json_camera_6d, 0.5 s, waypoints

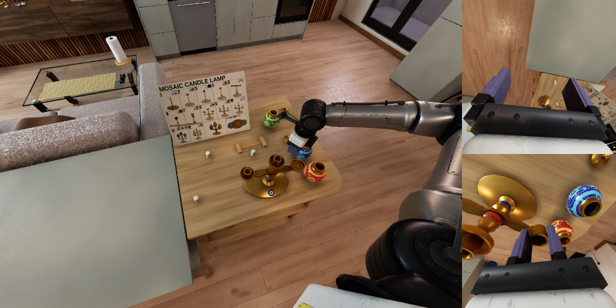R 248 -24 674, 0 53 84, 67 -63 40, 30. L -405 236 218, 0 54 84, -35 -79 50, 94. Base. Camera 756, 0 -54 -84
{"right": {"position": [0.248, -0.024, 0.674], "rotation": [-0.744, -0.566, 0.356, 0.668, -0.628, 0.399], "gripper": 0.030}, "left": {"position": [-0.405, 0.236, 0.218], "rotation": [-0.937, 0.294, -0.187, -0.348, -0.790, 0.505], "gripper": 0.094}, "base": [0.000, 0.000, 0.000]}

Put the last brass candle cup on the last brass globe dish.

{"right": {"position": [0.268, 0.011, 0.651], "rotation": [-0.834, -0.465, 0.298, 0.552, -0.699, 0.454], "gripper": 0.000}, "left": {"position": [-0.405, 0.236, 0.218], "rotation": [-0.937, 0.293, -0.188, -0.348, -0.790, 0.505], "gripper": 0.094}, "base": [0.000, 0.000, 0.000]}
